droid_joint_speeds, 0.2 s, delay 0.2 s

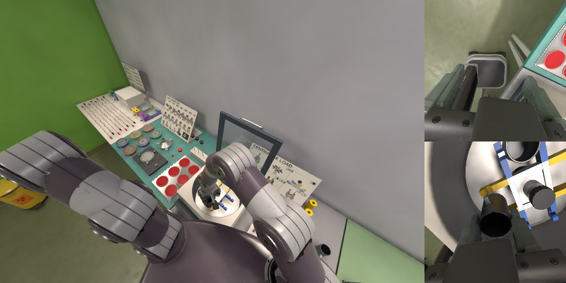R joints -52 44 18 99 0 19 4, 295 117 973, 0 -1 -100, 75 -66 0, 47. L joints 82 8 38 112 0 22 -2, 102 485 1067, 0 1 -100, 98 -18 0, 94. Torso joints 863. Base. Camera 18 24 1739, 66 18 -73, 26 -97 0

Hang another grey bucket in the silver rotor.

[0.00, 0.20, 0.05, -0.13, -0.01, -0.11, 0.01, 0.55, 0.00, 0.00, 0.00, 0.00, 0.00, 0.00, 0.00, 0.00, 0.000, 0.000, 0.000, 0.00]
